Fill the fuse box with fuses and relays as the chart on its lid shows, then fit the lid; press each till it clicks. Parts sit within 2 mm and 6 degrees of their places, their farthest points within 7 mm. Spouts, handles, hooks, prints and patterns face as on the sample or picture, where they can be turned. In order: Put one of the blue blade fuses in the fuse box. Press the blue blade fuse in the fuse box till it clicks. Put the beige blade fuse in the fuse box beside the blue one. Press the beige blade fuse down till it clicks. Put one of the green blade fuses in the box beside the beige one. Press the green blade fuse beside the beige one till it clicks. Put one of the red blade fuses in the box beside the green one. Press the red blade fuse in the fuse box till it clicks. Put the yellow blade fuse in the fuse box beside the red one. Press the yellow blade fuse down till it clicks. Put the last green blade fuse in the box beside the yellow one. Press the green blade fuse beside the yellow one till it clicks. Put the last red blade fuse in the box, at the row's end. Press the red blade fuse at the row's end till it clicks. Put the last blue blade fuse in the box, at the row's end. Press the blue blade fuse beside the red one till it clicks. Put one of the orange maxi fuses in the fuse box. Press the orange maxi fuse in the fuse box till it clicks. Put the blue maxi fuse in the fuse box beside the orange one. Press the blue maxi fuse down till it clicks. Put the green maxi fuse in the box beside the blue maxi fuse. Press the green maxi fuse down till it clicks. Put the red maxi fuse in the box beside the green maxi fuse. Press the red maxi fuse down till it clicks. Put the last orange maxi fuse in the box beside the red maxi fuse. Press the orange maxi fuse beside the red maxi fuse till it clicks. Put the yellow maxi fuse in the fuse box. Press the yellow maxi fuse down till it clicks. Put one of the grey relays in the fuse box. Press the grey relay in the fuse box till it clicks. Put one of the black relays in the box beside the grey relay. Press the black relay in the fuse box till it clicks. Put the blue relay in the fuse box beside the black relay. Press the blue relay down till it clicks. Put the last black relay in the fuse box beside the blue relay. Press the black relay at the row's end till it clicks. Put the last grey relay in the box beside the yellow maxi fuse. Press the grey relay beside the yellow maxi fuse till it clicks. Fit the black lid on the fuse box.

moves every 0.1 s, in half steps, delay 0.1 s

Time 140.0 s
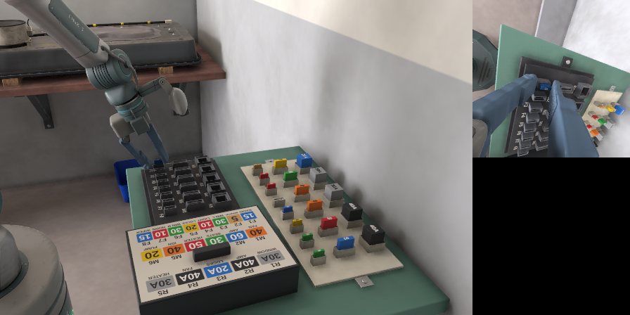C528 R457628481536593512589463527028e393504417

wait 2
R498484499
R496472498
R485474494
R475490491
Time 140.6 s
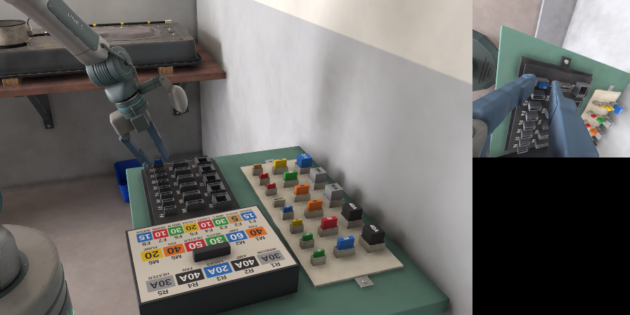C528 R457626481535593512589463527028e392504415

R479502493
R488508496
R496514498
R496518498
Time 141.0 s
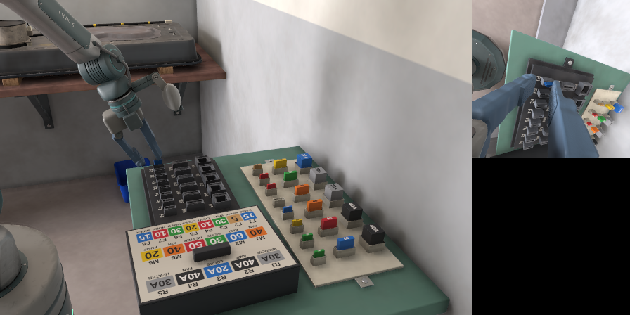C528 R453626480536593512589463527028e390503414

R498522499
R498530499
hold
R497530496
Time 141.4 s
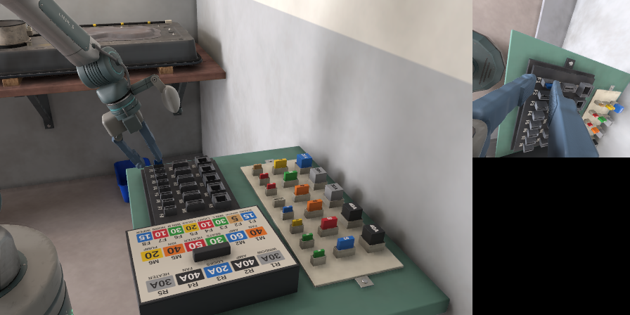C528 R453627480537592513588461526028e391503415

hold
hold
R499506497
R501482498
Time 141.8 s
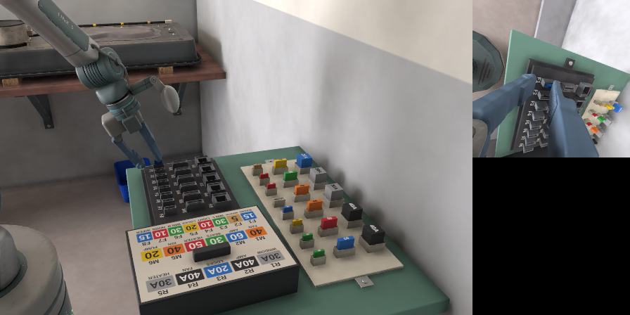C528 R453627480537592513588461526028e391503414

R514472499
R530468498
R561478501
R585486503
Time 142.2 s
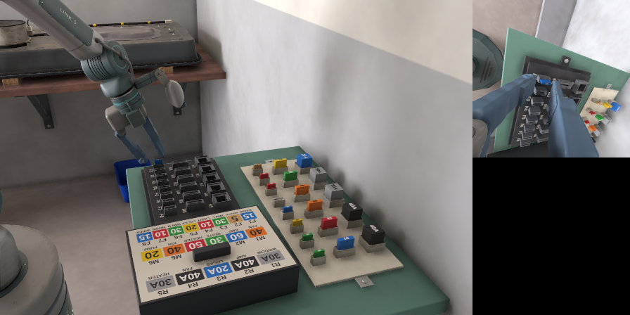C528 R456623480535593512589463527028e391503413

R603492503499502502500
R608496501
R610498502
R610500502
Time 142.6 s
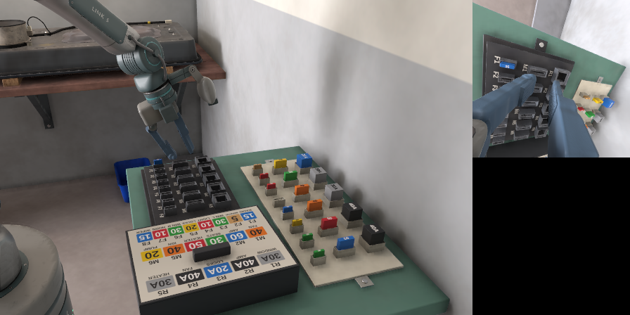C528 R476622481534593511590464526028e400505419

R610502502498500499500
R610506502
R609510504
R606512502
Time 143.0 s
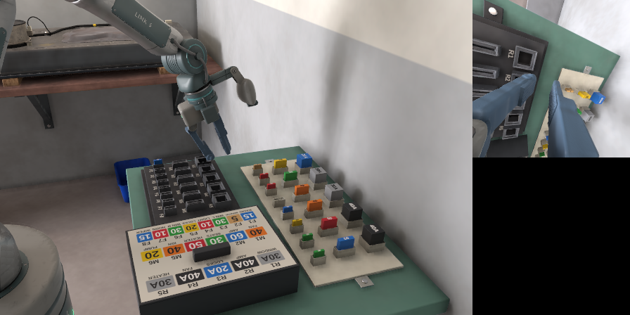C528 R499623482533594510590465527028e414511426

R588512502
R567512502501500498500
R538510500
R517506498
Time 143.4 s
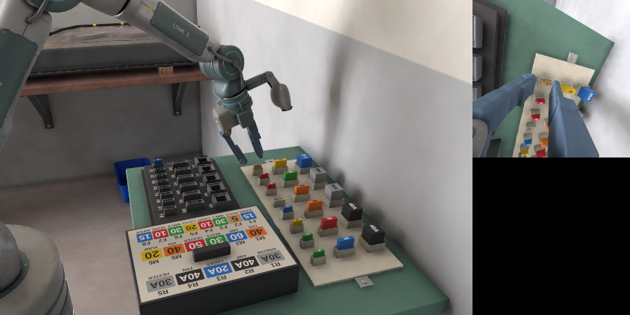C528 R517626483533594510590465527028e427518430

R504500497
hold
hold
R500510500500502500500
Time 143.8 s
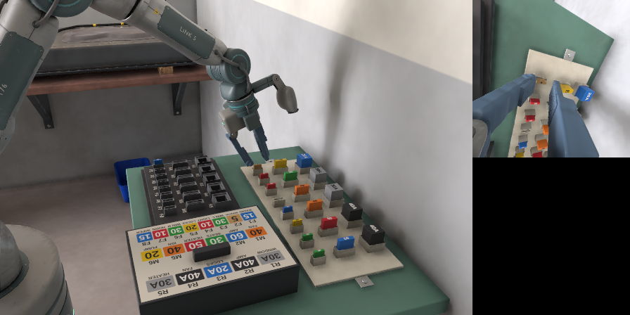C528 R520627483534594510590465527028e429519430

R500522500
R496526498
R493522496
hold
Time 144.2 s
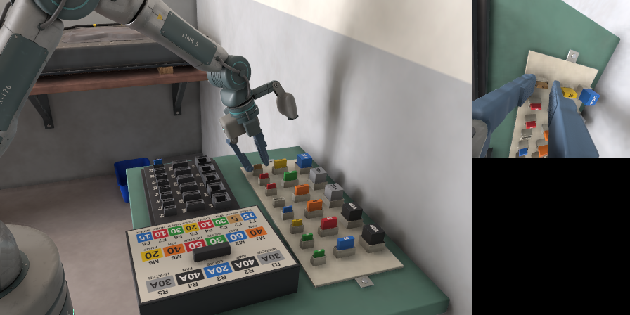C528 R520632483534594510590465526028e430521432

R496504498
hold
R498498499500500500472
hold
hold
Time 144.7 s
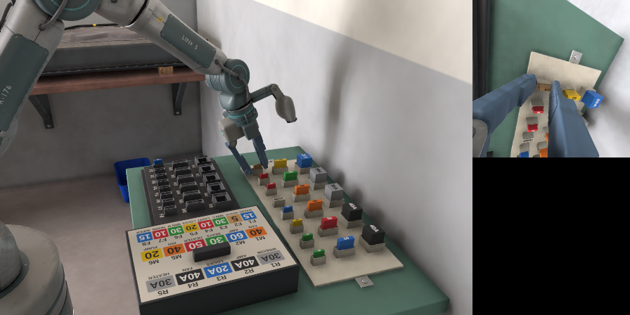C528 R519633483534594510590465526028e431521432

R499496497
hold
hold
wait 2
R498478499
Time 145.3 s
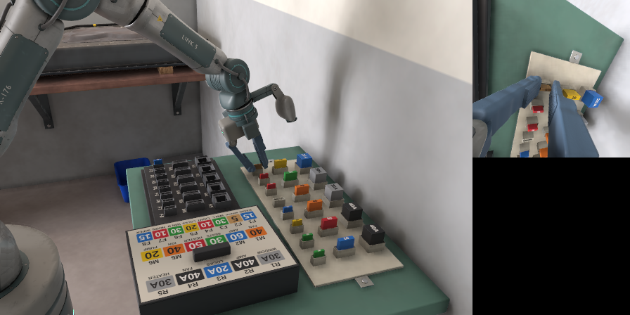C528 R519633483534594510590465526019e431521432

R496460498
R480452496
R459462492
R427470488
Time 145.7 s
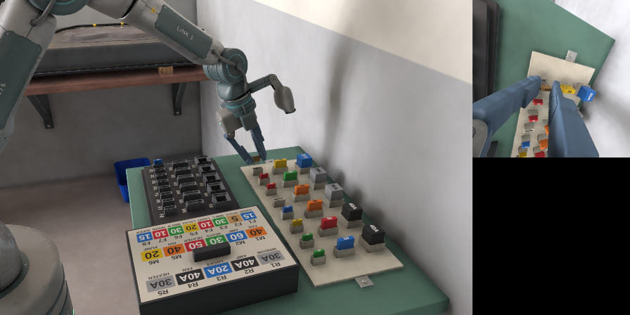C528 R517626482534594510590465526019e428519430

R401476485
R384482483501500498500
R381488481
R381496481
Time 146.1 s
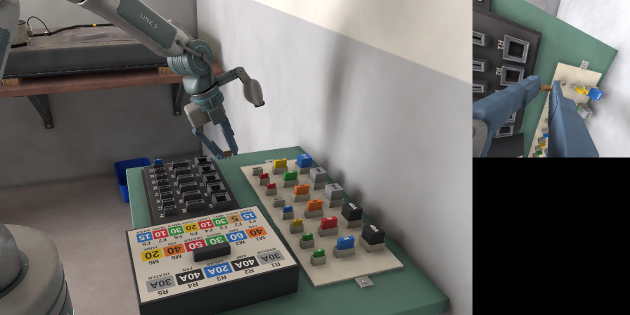C528 R497622480535593510589463526019e414511425

R382498482
R381502481500500500500
R382504482
R397508485
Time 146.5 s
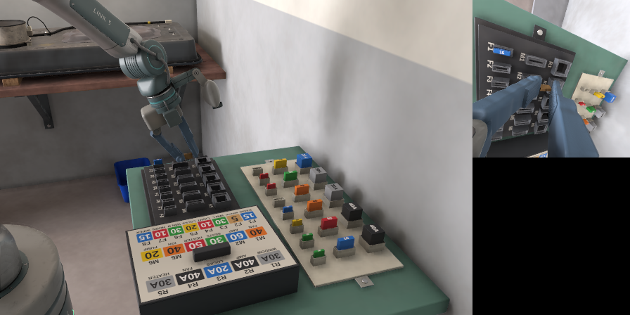C528 R473622476536593510589462525019e399505417

R420510489
R450510491
R475506496
R492502498
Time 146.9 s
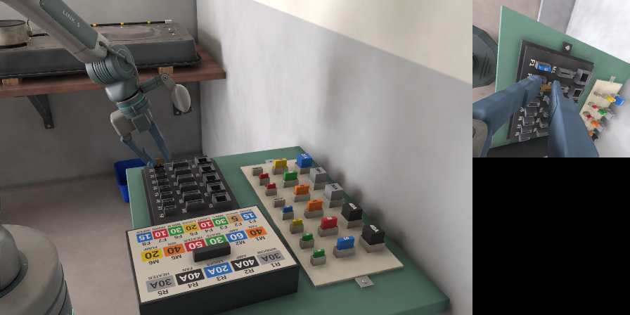C528 R459624474536593510589463525019e391503411

hold
hold
hold
R498500499501498498500
R497506501
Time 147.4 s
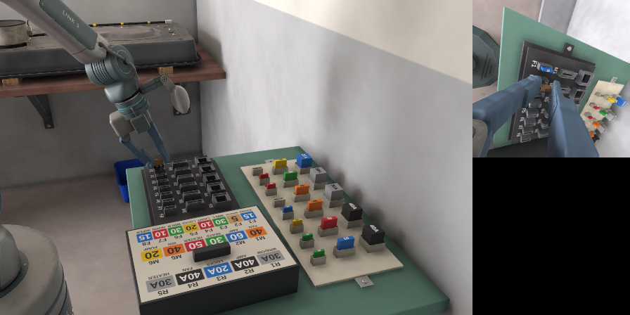C528 R459625474535593510589463526019e391503412

R496512498501498498500
R496518498
R499524497
R498528499
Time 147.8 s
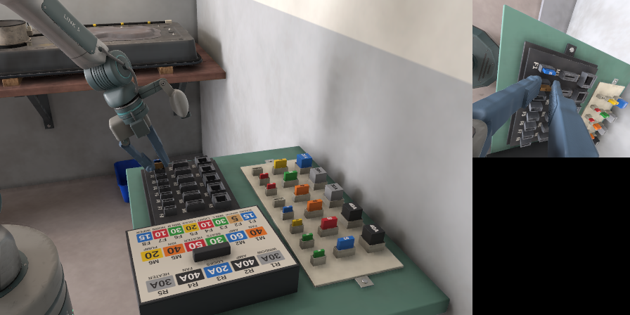C528 R458627474536593511589462526019e392503413

R498530499
hold
R500498500
hold
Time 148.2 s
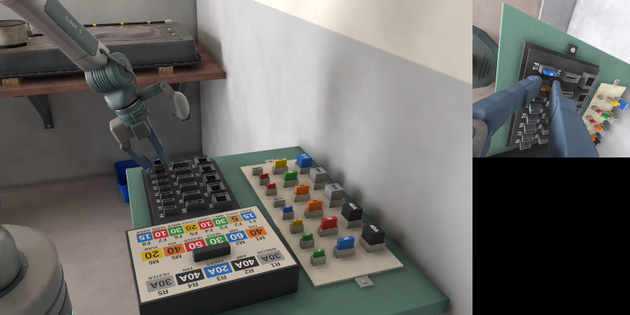C528 R459629474536593511589462526019e392503414

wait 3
R500498500501500498500
R500498500501500498510
R500498500501500498509
hold
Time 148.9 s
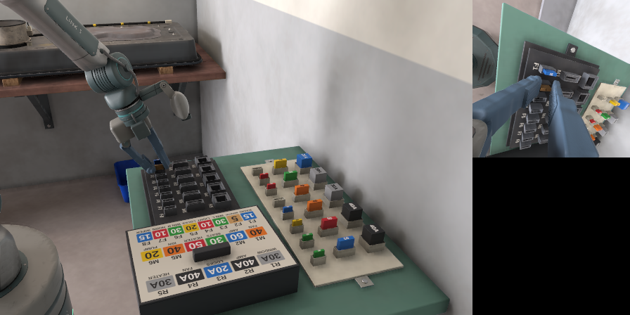C528 R459629474536593511589462527019e392503414

hold
hold
hold
hold
hold
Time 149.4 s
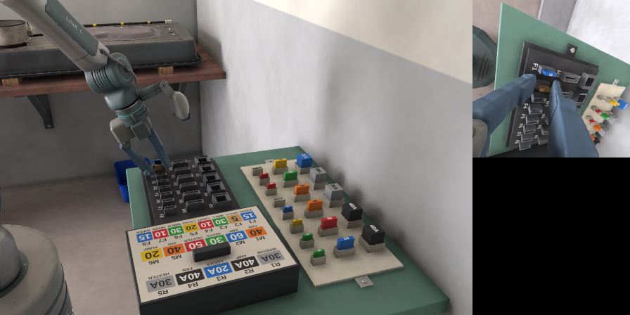C528 R459629475537592511589462526028e392503414

R498484499
R496472498
R486474492
R476490489
R478502490
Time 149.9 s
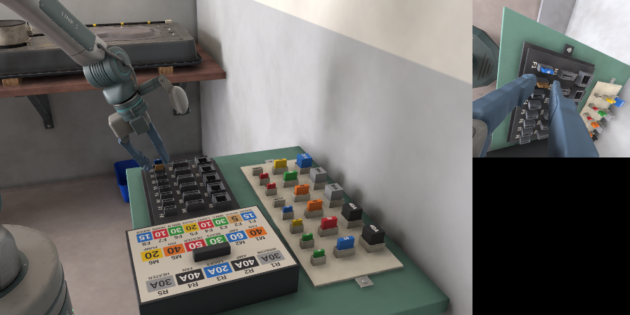C528 R458625474537592511589462526028e390503411

R487508495
R495514497
R498520499
R499524497
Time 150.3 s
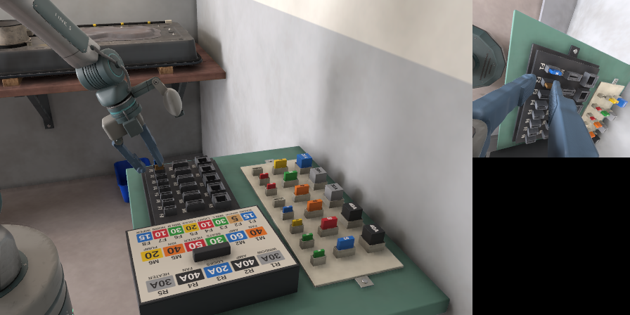C528 R455627473537592511588462526028e389503410

R499530497
R499530497
hold
hold
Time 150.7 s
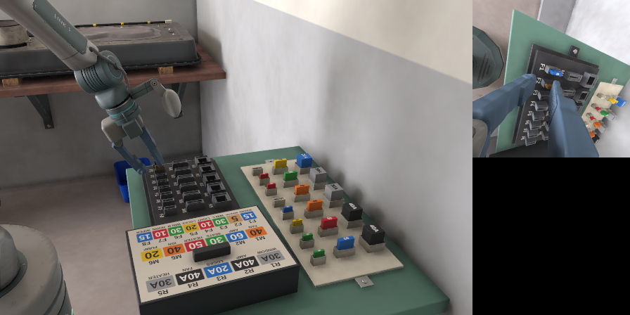C528 R455627473538592512588460526028e390503411

R499504497
R502482496
R513466489
R528460477
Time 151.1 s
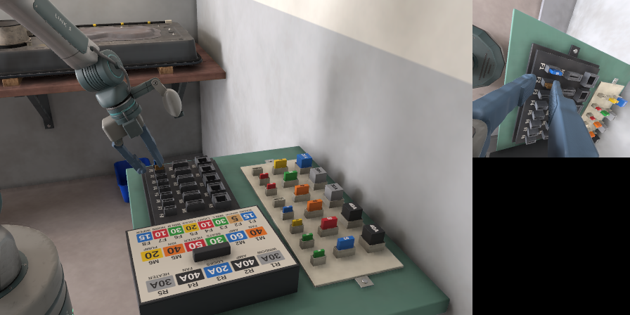C528 R455626473537592511588461526028e389503410

R553466456502500501500
R577474441
R589480432
R592484431
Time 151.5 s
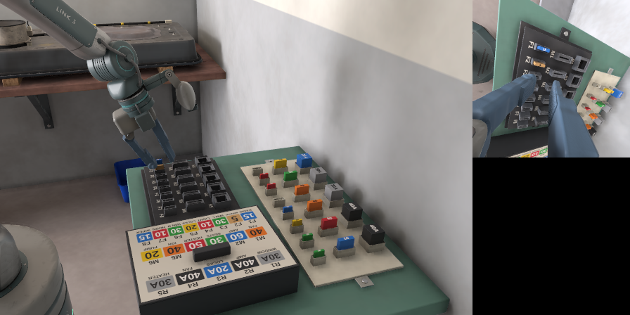C528 R466620466536593512589462526028e388502406

R592488431498502499500
R594492430497502501500
R594496430
R594498430500500500500
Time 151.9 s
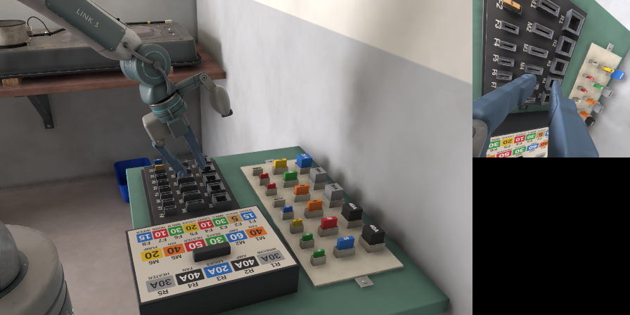C528 R485618452535593512589463526028e394503407

R592498431
R592500431
R592504431498502499500
R594506430
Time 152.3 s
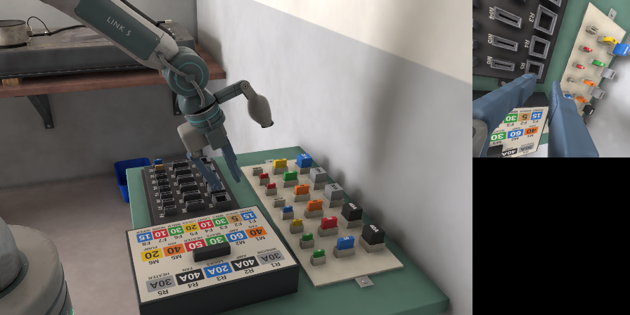C528 R504618438534593512589464526028e406505407

R594508430497500501500
R593510432
R592516434
R587520436
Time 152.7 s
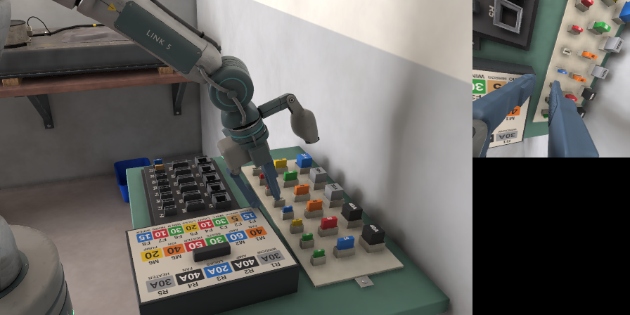C528 R523620425533594511590465526028e421510405

R572526446
R553528460
R529522479
R512514491
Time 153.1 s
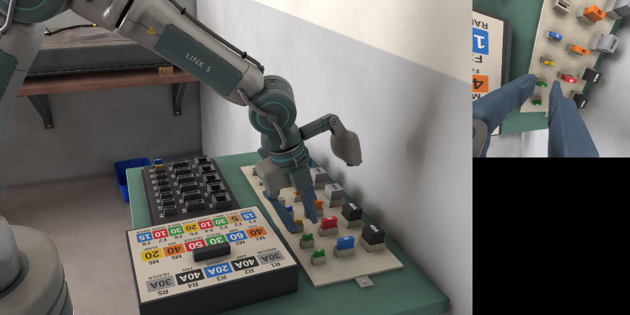C528 R539625413533594511590465526028e435517402

hold
hold
hold
hold
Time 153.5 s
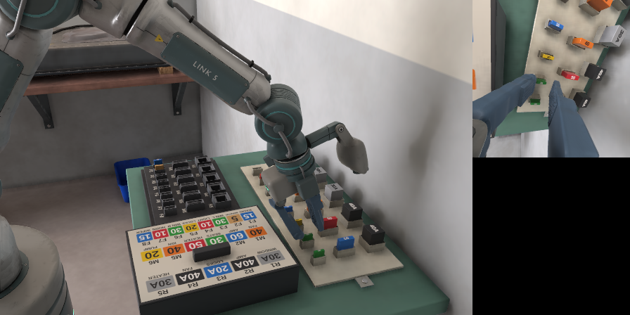C528 R541627412534593511590464526028e437518401

hold
R498498504
hold
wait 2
R496510498499502502500
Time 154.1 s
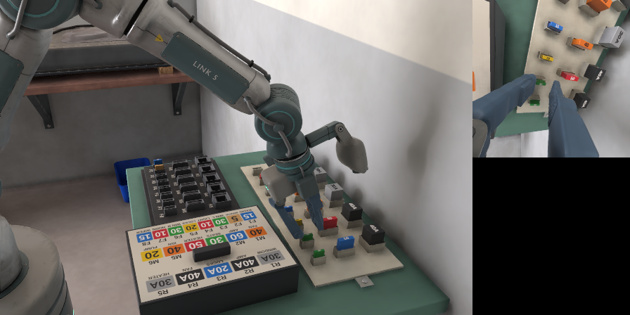C528 R541627413534593511590464526028e437518401

R495520497
R494526499
R494518499500500500500
R496510500
